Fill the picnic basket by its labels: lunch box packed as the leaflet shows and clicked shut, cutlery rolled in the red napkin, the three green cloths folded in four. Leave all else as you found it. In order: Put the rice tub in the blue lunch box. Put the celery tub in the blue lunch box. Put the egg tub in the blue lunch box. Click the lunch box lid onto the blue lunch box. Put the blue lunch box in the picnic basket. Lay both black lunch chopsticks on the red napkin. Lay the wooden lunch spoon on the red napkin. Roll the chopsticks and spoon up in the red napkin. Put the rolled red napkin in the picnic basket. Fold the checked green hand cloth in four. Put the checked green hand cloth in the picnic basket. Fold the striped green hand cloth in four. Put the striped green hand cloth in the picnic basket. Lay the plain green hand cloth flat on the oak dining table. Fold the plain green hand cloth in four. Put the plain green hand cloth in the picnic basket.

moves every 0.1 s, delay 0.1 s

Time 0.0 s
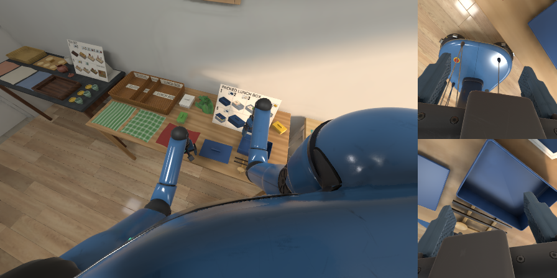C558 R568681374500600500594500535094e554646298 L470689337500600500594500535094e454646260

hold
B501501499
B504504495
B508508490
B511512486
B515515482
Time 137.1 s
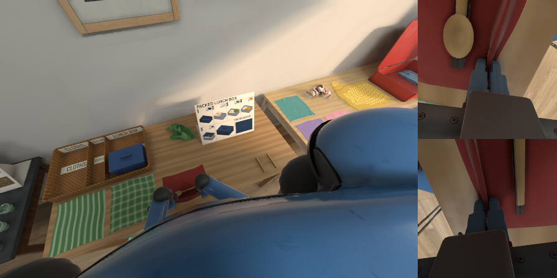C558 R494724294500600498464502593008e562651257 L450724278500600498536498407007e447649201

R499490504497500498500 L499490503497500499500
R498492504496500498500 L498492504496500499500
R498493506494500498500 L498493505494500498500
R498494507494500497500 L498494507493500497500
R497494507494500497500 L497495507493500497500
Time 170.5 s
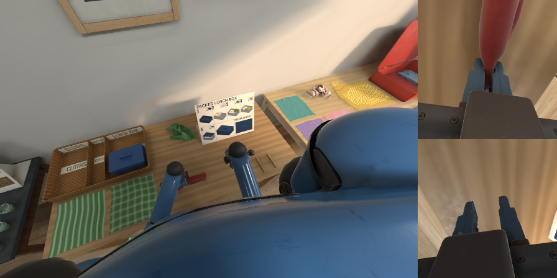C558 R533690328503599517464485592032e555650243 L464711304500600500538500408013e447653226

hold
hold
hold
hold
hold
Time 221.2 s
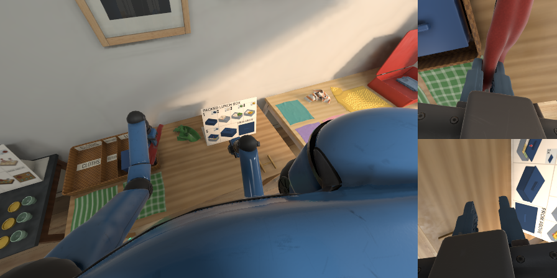C558 R535680342490593534466464587032e551651246 L420684353500600501600500491016e437637276

R509520487490501497500 L522517479500514500500
R508520487490501497500 L522516480500514500500
R508519488491500497500 L521516481500513500500
R508518489491500498500 L520516481500513499500
R507517489492500498500 L519515481500512499500
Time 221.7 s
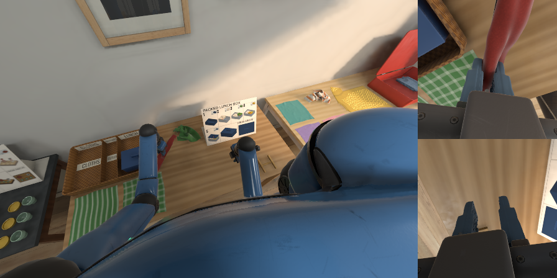C558 R540692334496599515465485592032e550651248 L433695341500600500593500463016e443646261

R506516490493500498500 L519514482500511500500
R506514491493500498500 L518514483500511500500
R505511492494500498500 L517513484500510500500
R504509493495500498500 L517513483500509500500
R502506496 L519513482500510500500
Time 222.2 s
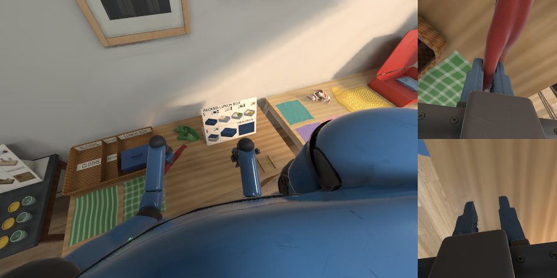C558 R543700330499600502465497594032e549651249 L442702332500600500584500445016e446649252

L519513482500510500500
L519513481500511499500
L520514480500511499500
L521515480500511500500
L521515480500512500500
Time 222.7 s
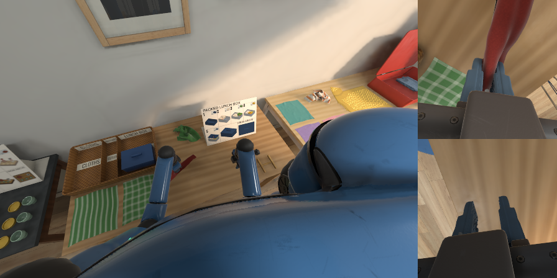C558 R544701329500600500465500594032e549651249 L453710322500600500571500430016e448651242

L521514479500512500500
L521514479500512500500
L521515480500511500500
L521515480499511499500
L520514480499511499500
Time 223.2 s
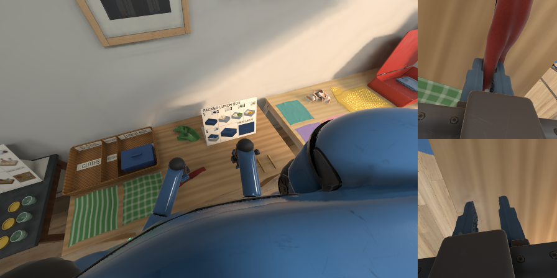C558 R544701329500600500465500594032e549651249 L466719310500600500552500414016e449652231

L518513482500510500500
L516513484500510500500
L514512487500509499500
L509512491500505499500
L505512495
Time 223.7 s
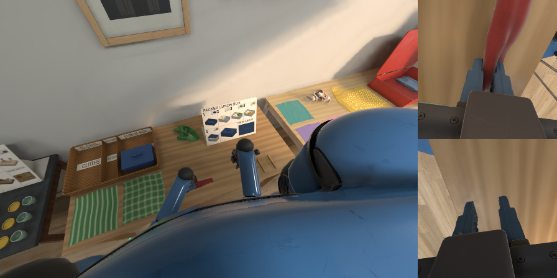C558 R544701329500600500465500594032e549651249 L475726301500600500535500406016e448653227

L502512498500500500500
L500512501
L499511503
L498510505
L498509506
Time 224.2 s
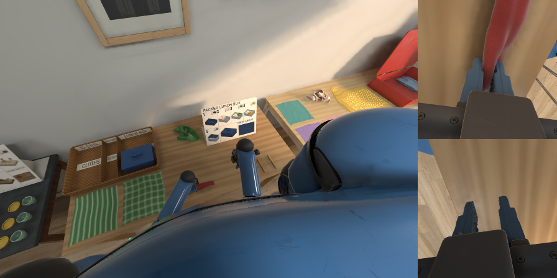C558 R544701329500600500465500594032e549651249 L476733301500600500535500406016e449652229

L498508507
L498507507
L497506507
L497506508
L497505508
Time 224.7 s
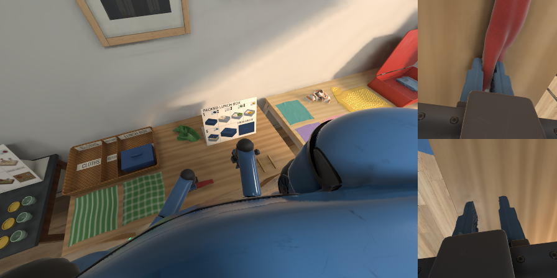C558 R544701329500600500465500594032e549651249 L474738305500600500535500406016e450652234

L497504508
L498504507
L499502504
L499501501
hold
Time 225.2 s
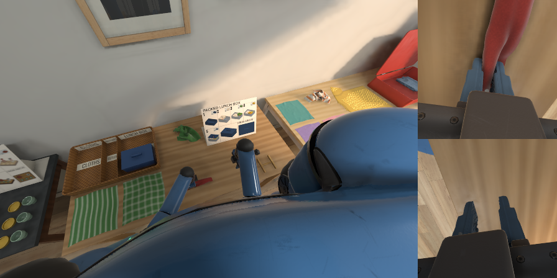C558 R544701329500600500465500594032e549651249 L473740308500600500535500406016e451652237

hold
hold
hold
R501500501 L501500500
hold
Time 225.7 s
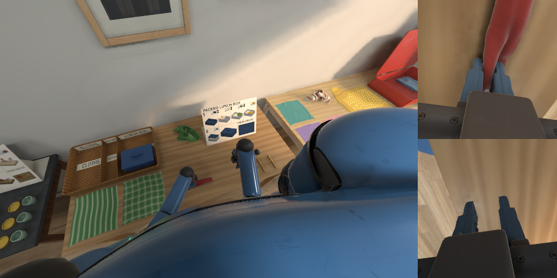C558 R544701329500600500465500594032e549651249 L473740308500600500535500406016e451652237

hold
hold
hold
hold
hold
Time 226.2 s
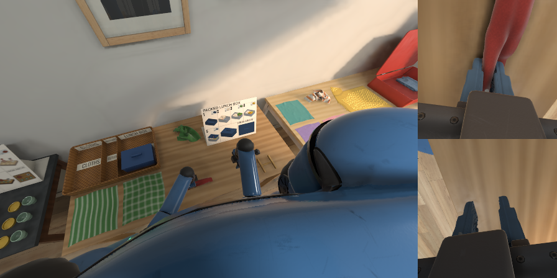C558 R544701329500600500465500594032e549651250 L473740308500600500535500406016e451652237

hold
hold
hold
hold
hold
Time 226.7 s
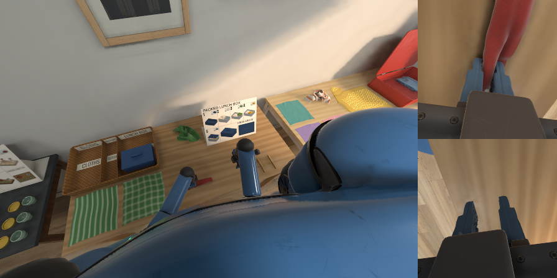C558 R544701329500600500465500594032e549651250 L473740308500600500535500406016e451652237

hold
hold
hold
hold
hold
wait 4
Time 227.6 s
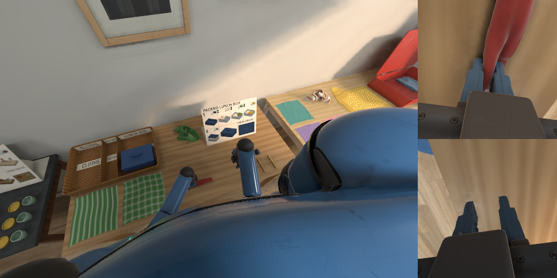C558 R544701329500600500465500594032e549651249 L473740308500600500535500406016e451652237

hold
hold
hold
hold
hold
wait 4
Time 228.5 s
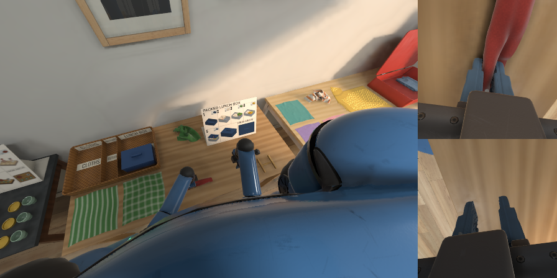C558 R544701329500600500465500594032e549651249 L473740308500600500535500406016e451652237

hold
hold
hold
hold
hold
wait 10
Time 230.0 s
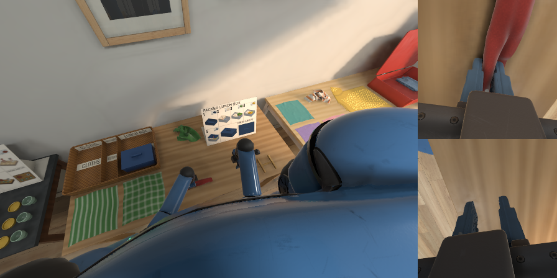C558 R544701329500600500465500594032e549651249 L473740308500600500535500406016e451652237

hold
hold
hold
hold
hold
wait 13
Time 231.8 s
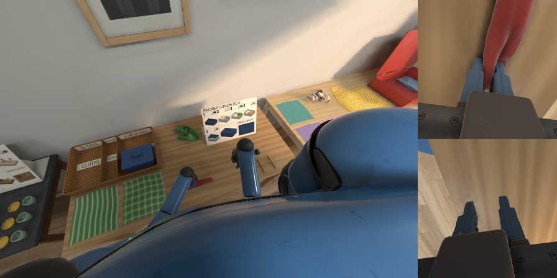C558 R544701329500600500465500594032e549651249 L473740308500600500535500406016e451652237

hold
hold
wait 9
L499500503
L498500506
L497500508
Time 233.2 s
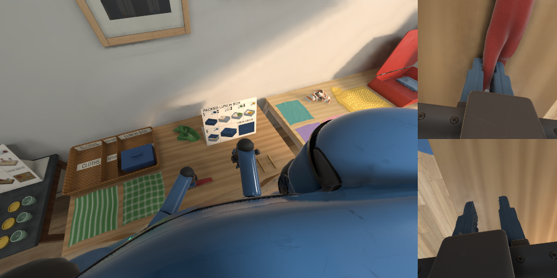C558 R544701329500600500465500594032e549651250 L473740309500600500535500406016e451652238

L497500509
L497500510
L497500509
L497500507
L497500506
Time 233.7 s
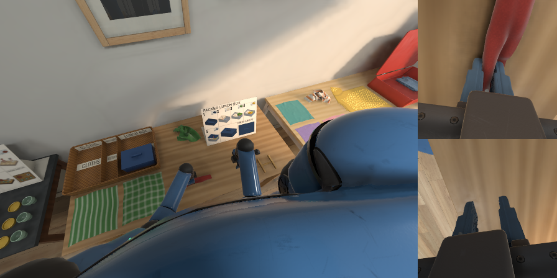C558 R544701329500600500465500594032e549651249 L471740314500600500535500406016e452651243

L499500504
hold
L500500500
hold
L500500500500500500531
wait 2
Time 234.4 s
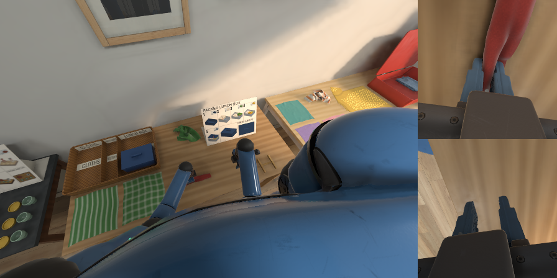C558 R544701329500600500465500594032e549651250 L471740316500600500535500406016e452651244

hold
hold
hold
hold
hold
R494504499 L499489499
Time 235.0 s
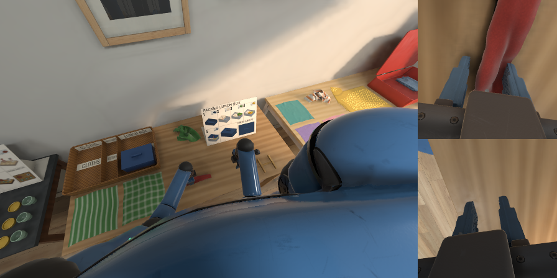C558 R544701329500600500465500594032e549651250 L471740315500600500535500406047e452651244

R486508497 L498478499
R481511495 L497476498
R478513495 L495480497
R475515494 L491486494
R473516494500501500503 L487491492500500500497
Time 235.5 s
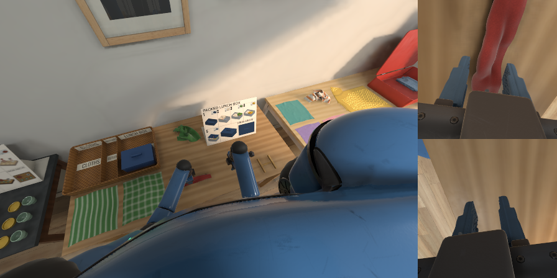C558 R536706327500600500465500594032e551651249 L470731315500600500535500406047e451652239

R471517494 L483496489
R470517494500500501500 L479498486500500500495
R470518493 L477499484
R470518493 L476499484
R471517494 L477499485
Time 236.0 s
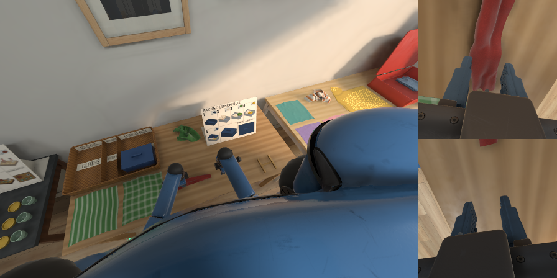C558 R519717323501600500465500594035e555652253 L458728307501600500535500406042e448653228

R472516495 L478499486500500501496
R474515495 L480499487
R477513495500500501503 L483499489
R481511496 L491499494
R484509497
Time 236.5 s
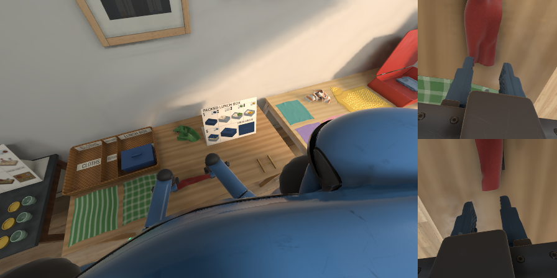C558 R506725320500600500466500594035e554652258 L448727300500600500535500406038e448652222

R491505498 L500500500
hold
hold
hold
hold
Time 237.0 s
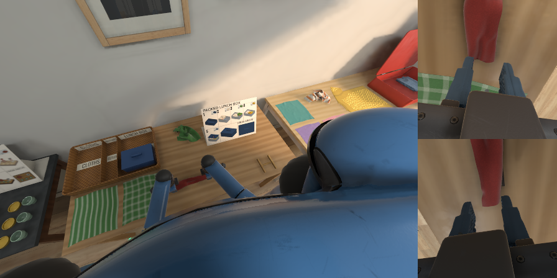C558 R501728320500600500466500594038e552652260 L447727300500600500535500406038e447652221

hold
R504505502500500500504
R509510505500500500507
R510511506
R509510506
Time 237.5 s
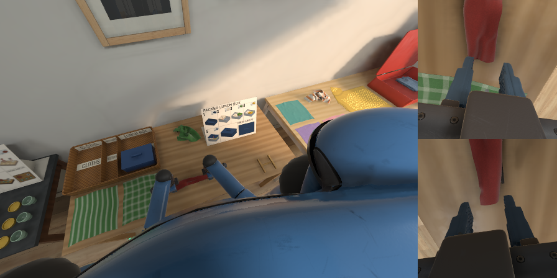C558 R504731321500600500466500594045e552652260 L447727300500600500535500406038e448652221

R506509503
R502509501
R500510500
R500511499
R500510499
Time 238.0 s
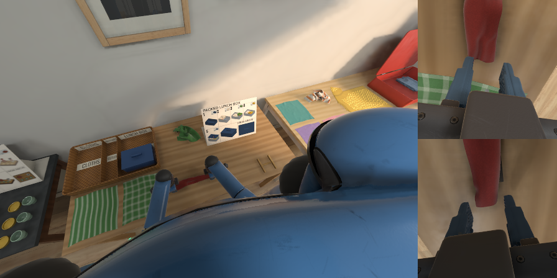C558 R506736322500600500466500594045e551652261 L447727300500600500535500406038e448652222

R500508500
R500505500
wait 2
R500499500500500500493
hold
R500500500
hold
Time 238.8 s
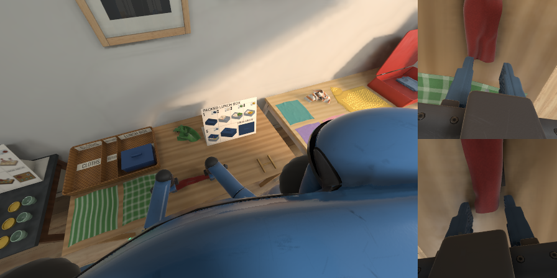C558 R506739322500600500466500594045e550652262 L447727300500600500535500406038e448652222

hold
hold
R499500500500500500493
hold
hold
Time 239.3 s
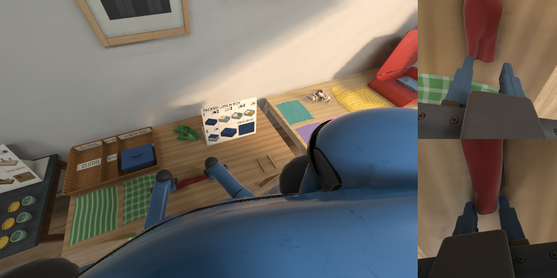C558 R505739322500600500466500594031e550652262 L447727300500600500535500406038e447652221

R500500500500500500490
R500500500500500500490
R500500500500500500503
hold
R500500500500500500494
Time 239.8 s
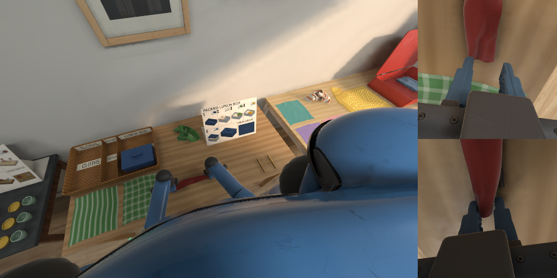C558 R505739322500600500466500594021e550652262 L447727300500600500535500406038e447652221

R500500499500500500490
R500499499500500500490
R500499500500500500490
hold
R500500500500500500503
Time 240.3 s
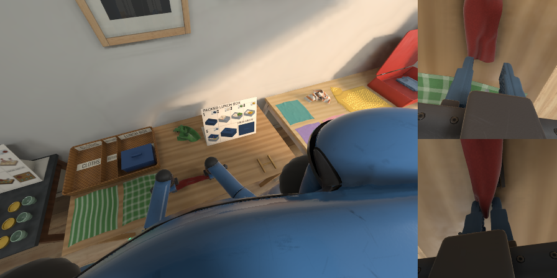C558 R505739322500600500466500594014e550652262 L447727300500600500535500406038e447652222

R500500500500500500495
hold
hold
hold
hold
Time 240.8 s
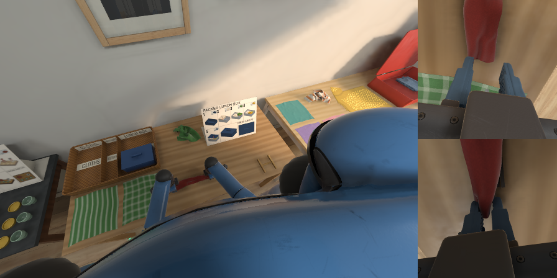C558 R505739322500600500466500594007e550652262 L447727300500600500535500406038e448652221

hold
R500500500500500500495
hold
hold
hold
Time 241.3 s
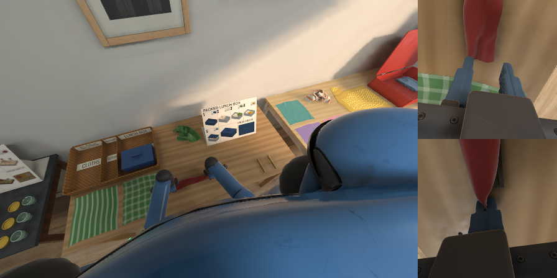C558 R505739322500600500466500594002e550652262 L447727300500600500535500406038e448652221

hold
R499494502
R498488504
R497486505
R497486505
R497486506
